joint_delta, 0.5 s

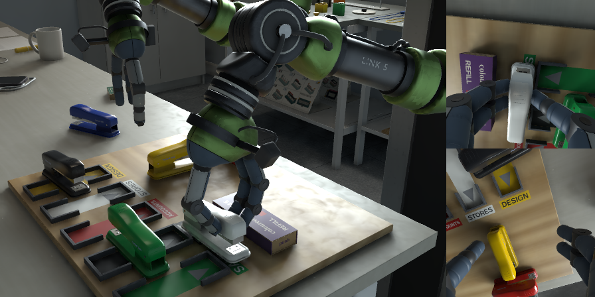R joints 12 8 111 43 -110 112, 501 -241 873, 0 0 -100, -26 -96 0, 90, tips 0 -54 145, 12 52 147, -12 52 147. L joints -21 7 102 -14 -75 -159, 535 71 815, -5 0 -100, 100 1 -5, 20, tips 0 18 144, 12 -19 146, -12 -19 146. Torso joints 588. Camera 873 525 1160, -54 -74 -40, -80 59 -1

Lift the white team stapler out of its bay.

R500500500500500500501t500500500i500500500m500500500 L446390689482413533485t500479491i500516493m500516493
